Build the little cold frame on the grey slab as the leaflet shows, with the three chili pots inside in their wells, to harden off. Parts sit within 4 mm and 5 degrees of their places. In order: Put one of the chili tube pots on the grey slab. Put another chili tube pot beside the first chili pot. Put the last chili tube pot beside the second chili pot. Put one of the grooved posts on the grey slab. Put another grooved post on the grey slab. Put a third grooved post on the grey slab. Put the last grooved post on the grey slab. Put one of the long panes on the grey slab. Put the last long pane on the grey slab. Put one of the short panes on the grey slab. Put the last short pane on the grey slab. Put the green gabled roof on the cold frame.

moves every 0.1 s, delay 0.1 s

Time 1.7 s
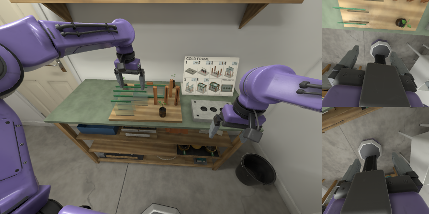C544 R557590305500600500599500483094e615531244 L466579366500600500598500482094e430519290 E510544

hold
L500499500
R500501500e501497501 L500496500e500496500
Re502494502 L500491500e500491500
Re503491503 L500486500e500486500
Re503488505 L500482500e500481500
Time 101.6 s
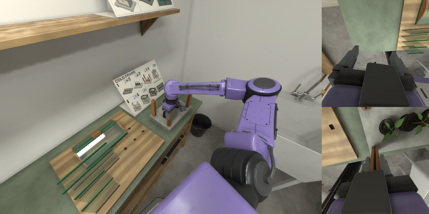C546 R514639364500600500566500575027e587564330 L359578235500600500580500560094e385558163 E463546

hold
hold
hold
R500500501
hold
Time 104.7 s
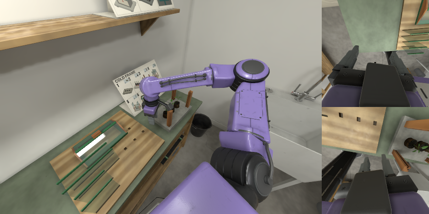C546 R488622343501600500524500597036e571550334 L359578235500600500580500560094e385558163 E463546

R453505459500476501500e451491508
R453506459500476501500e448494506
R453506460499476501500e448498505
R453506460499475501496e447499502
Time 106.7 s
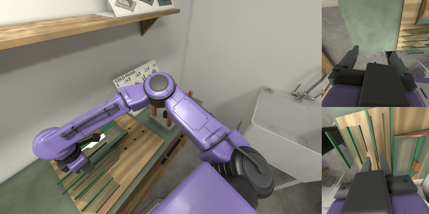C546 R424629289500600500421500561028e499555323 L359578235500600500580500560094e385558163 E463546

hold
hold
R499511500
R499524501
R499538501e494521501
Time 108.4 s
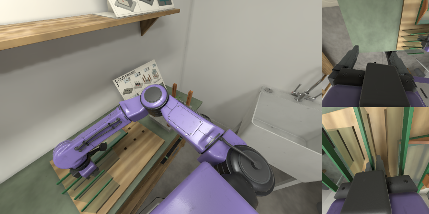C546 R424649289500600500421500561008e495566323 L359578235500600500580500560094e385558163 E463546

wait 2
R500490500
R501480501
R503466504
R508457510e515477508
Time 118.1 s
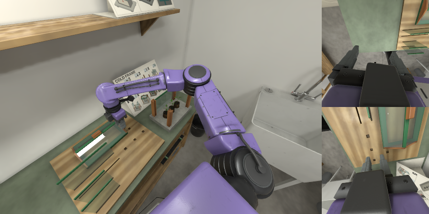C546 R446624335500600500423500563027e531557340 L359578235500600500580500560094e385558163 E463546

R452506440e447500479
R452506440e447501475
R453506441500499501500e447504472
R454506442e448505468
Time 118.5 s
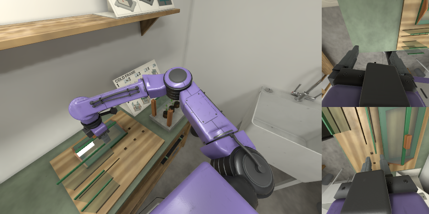C546 R431626317501600500422500563027e514556334 L359578235500600500580500560094e385558163 E463546

R456506446e451507466
R463505454
R472504465500499501500
R483502478
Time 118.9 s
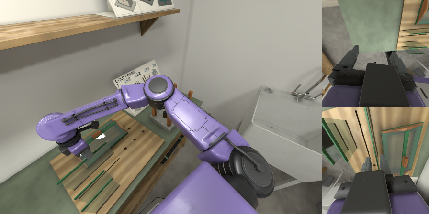C546 R418628301501600500422500562027e499558324 L359578235500600500580500560094e385558163 E463546

hold
hold
R499500499
hold
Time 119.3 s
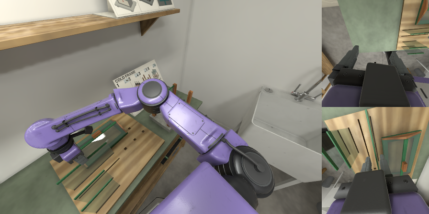C546 R414628297500600500421500562027e494559320 L359578235500600500580500560094e385558163 E463546

hold
hold
hold
hold
R500512501
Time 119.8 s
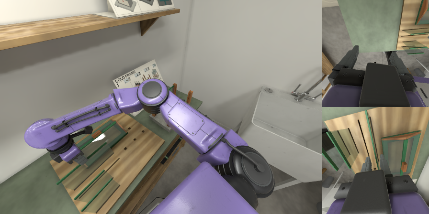C546 R414629297500600500421500562027e494559320 L359578235500600500580500560094e385558163 E463546

R500525502499500500500
R500539501e494523501
R500547501e495527501
R500545501500500500500e495527500
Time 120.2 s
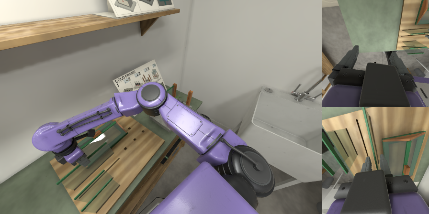C546 R414636297500600500421500561027e493562320 L359578235500600500580500560094e385558163 E463546

R500537500
R501525500
R501515499
hold
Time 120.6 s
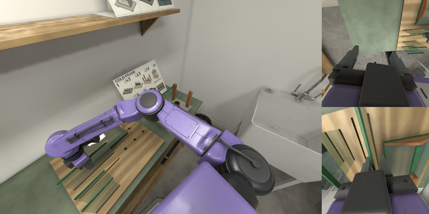C546 R414648297500600500421500562027e492569320 L359578235500600500580500560094e385558163 E463546

R500503500
hold
R500501500500500500473
hold
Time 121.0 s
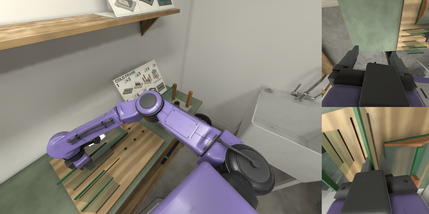C546 R414649297500600500421500562027e492570320 L359578235500600500580500560094e385558163 E463546

hold
hold
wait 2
R500490500
R501480501
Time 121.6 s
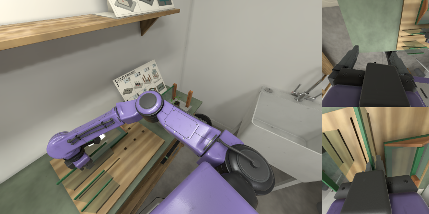C546 R414649297500600500421500561008e492570319 L359578235500600500580500560094e385558163 E463546

R505466504
R512457508e514476511
R525457519e527474521
R539463529e540477530
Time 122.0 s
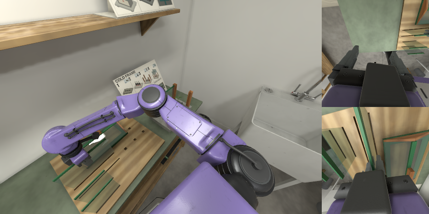C546 R416639298500600500421500562008e494565321 L359578235500600500580500560094e385558163 E463546

R549470538500501499500
R555474542
R557476543e560483530
R558477543e562486526
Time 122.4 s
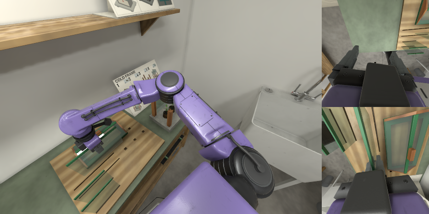C546 R430630309500600500422500562008e507557330 L359578235500600500580500560094e385558163 E463546

R558477542500501499500e564490522
R558477542e565493518
R558478543e565494513
R558478543e565496509
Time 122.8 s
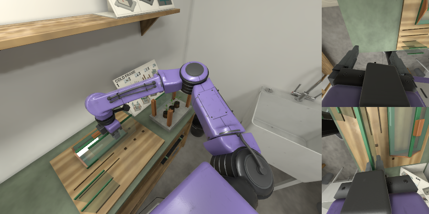C546 R448622323500600500422500563008e527554338 L359578235500600500580500560094e385558163 E463546

R558478543
R558478543499501499500
R557478543
R557478543e558504494
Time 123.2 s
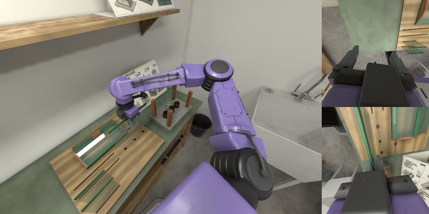C546 R466616336500600500422500563008e547553340 L359578235500600500580500560094e385558163 E463546

R557477543500501500500e555508492
R558477543e552511490
R558478544
R558478543
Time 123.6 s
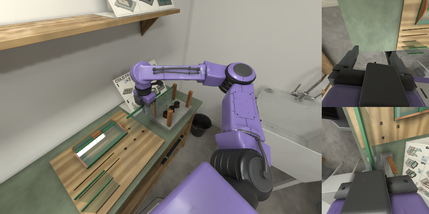C546 R484609349499600499423500564008e565555338 L359578235500600500580500560094e385558163 E463546

R558478544500501499500
R558479543
R559482544
R559486544
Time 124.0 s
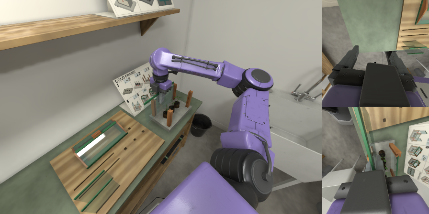C546 R501602363500600499424500564008e578557334 L359578235500600500580500560094e385558163 E463546

R560490545
R560494545500501499500
R559496544
R555499541
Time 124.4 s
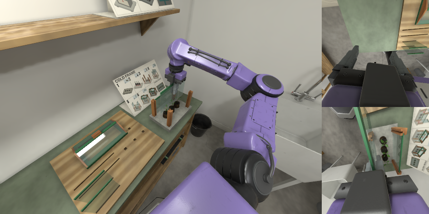C546 R520599377500600499424500565008e586561330 L359578235500600500580500560094e385558163 E463546

R542506531501501500500
R527513520
R515513510
hold
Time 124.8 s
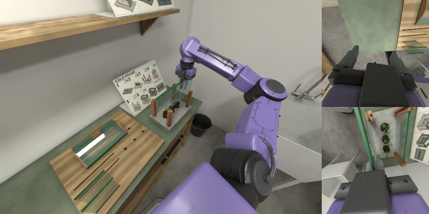C546 R532601386500600499424500565008e589563328 L359578235500600500580500560094e385558163 E463546

hold
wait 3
R499500500
R499501500
R499503499
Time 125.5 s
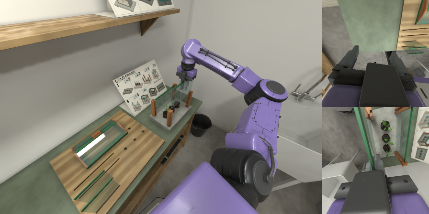C546 R533602387500600500424500566008e590564327 L359578235500600500580500560094e385558163 E463546

R499505499
R500507499
R500507500
hold
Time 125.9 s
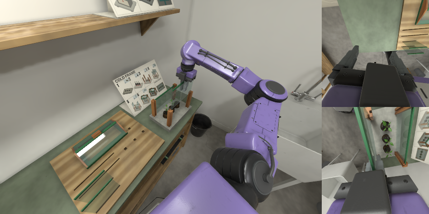C546 R533604387500600500425500566008e590565327 L359578235500600500580500560094e385558163 E463546

hold
hold
hold
R500508499
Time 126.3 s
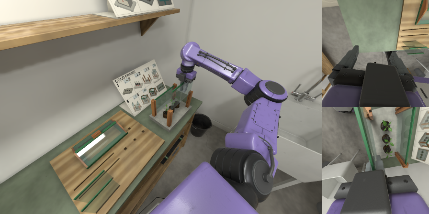C546 R533605387500600500424500566008e590565327 L359578235500600500580500560094e385558163 E463546

R501517499
R501528499
R500536499
R500544499
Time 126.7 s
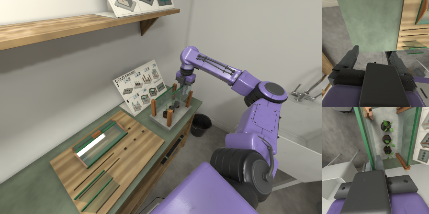C546 R533611387500600500424500566008e591566327 L359578235500600500580500560094e385558163 E463546

R500549499
R500553500e503513500
R501553500
R500548500
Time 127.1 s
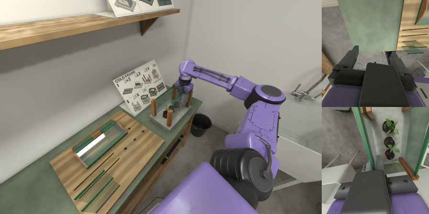C546 R533626386500600500424500565008e592569327 L359578235500600500580500560094e385558163 E463546

R500540500
R500530499
R500522499
hold
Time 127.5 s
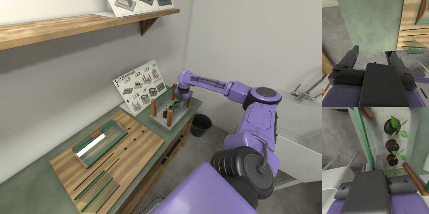C546 R533639386500600500424500565008e591572327 L359578235500600500580500560094e385558163 E463546

R500506500
hold
hold
hold
R500500499500500500516
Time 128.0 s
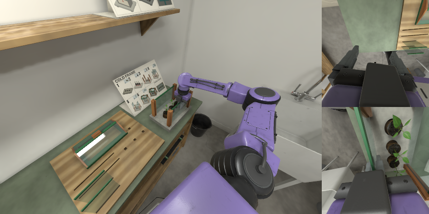C546 R533641386500600500424500565008e591572328 L359578235500600500580500560094e385558163 E463546

hold
hold
hold
hold
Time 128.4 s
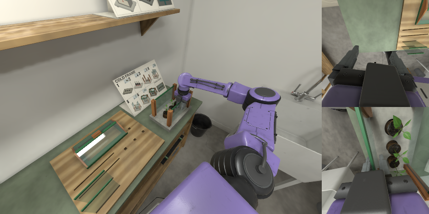C546 R533641386500600500424500565024e591572328 L359578235500600500580500560094e385558163 E463546

hold
R500489500
R500475500
R500458500
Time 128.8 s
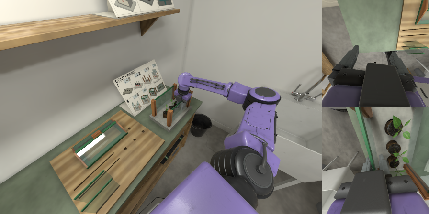C546 R533640386500600500424500566024e591572327 L359578235500600500580500560094e385558163 E463546

R497448497
R487449486
R475458472
R463472459
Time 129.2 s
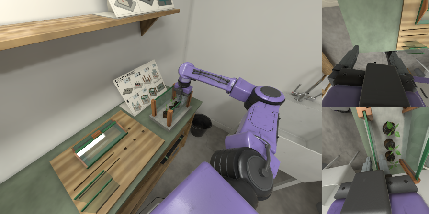C546 R531625384500600500425499566024e592570327 L359578235500600500580500560094e385558163 E463546

R456484451499499499500
R452492447
R450497445
R450500445499499500500e482491512
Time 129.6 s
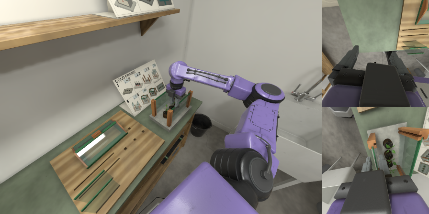C546 R517620370500600500424500565024e590568328 L359578235500600500580500560094e385558163 E463546

R450502444e477489514
R450504444e474488515
R450505444e469486516
R450506444500499500500e463484517
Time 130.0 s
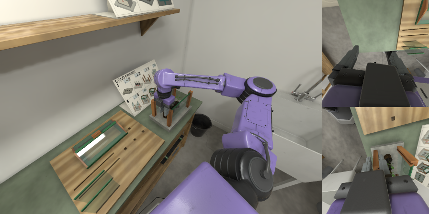C546 R502620353500600500424500565024e584564332 L359578235500600500580500560094e385558163 E463546

R450506444e457484517
R450507444e452483516
R450507444499499501503e447484514
R450506444499499501500e443483511
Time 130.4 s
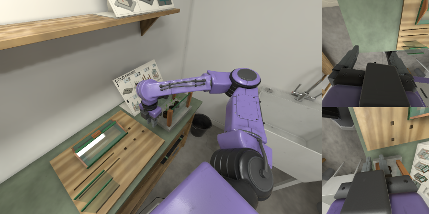C546 R486622336501600501423500564024e571559337 L359578235500600500580500560094e385558163 E463546

R450506444e439485508
R450507444e435486504
R450507444e432489500
R449506444499499501500e431491495
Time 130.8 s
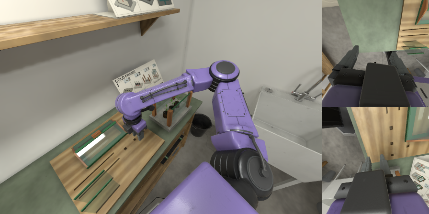C546 R471624319501600500423500563027e553554340 L359578235500600500580500560094e385558163 E463546

R449506443e430493490
R450506443e430495485
R450506444500499501500e431497480
R450506444e433499475
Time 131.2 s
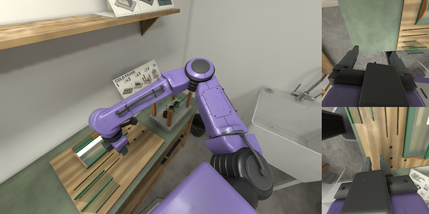C546 R455625302501600500422501563027e531551338 L359578235500600500580500560094e385558163 E463546

R450506444500499501500e435502471
R451506445e439504468
R454506448499499501500e445505466
R461505456e455506469
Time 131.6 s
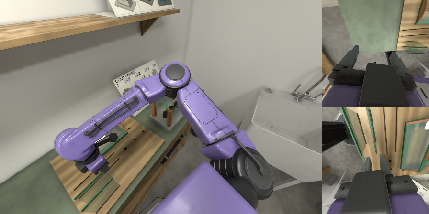C546 R440627286501600501422500562027e510551330 L359578235500600500580500560094e385558163 E463546

R470504466e467506475
R482503479
R491502489
hold
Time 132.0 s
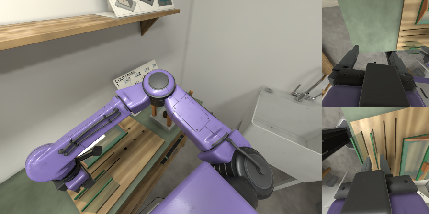C546 R431629276501600500421501562027e498552322 L359578235500600500580500560094e385558163 E463546

hold
hold
hold
R499512500
R499525500501499500500
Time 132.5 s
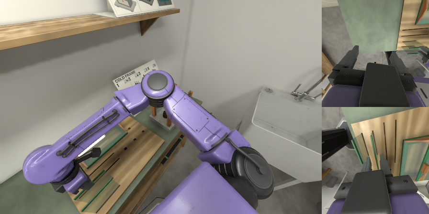C546 R430629275500600500421500562027e497552321 L359578235500600500580500560094e385558163 E463546

R500539500e492521500
R500546499e491526500
R500544500500500500500
R500537499
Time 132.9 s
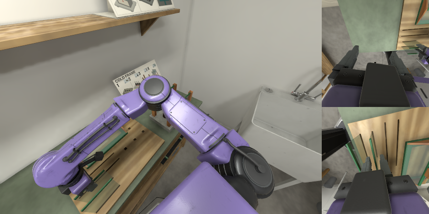C546 R430638275500600501421500561027e495558321 L359578235500600500580500560094e385558163 E463546

R501526500
R501515499
R500507500
R500503500
